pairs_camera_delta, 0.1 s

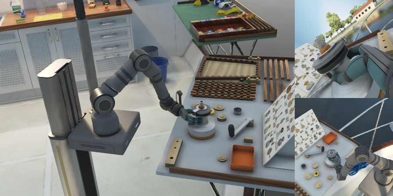R 260 93 1689, 97 14 -20, -24 48 -84, 52, tips 13 7 105, 18 71 105, 3 72 105. Base. Camera 1003, -8 -87 -48

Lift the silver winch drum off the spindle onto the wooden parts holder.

position x=-1 y=-6 z=-3 grip=-17 thumb thumb_x=+3 thumb_y=+41 thumb_z=-11 index index_x=-1 index_y=-27 index_z=-5 middle middle_x=+0 middle_y=-14 middle_z=-3 | base forward=+0 left=+0 turn_left=+0.0
